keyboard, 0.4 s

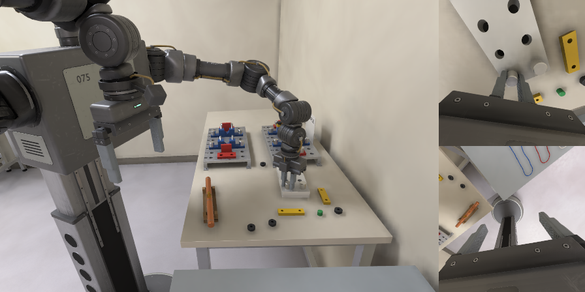R -165 221 421, 0 100 0, -42 0 -91, 110. L 228 568 809, 0 100 0, 70 0 -71, 23. Camera 611, -3 43 90, 100 6 0

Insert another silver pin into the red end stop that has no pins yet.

L> r23 x23
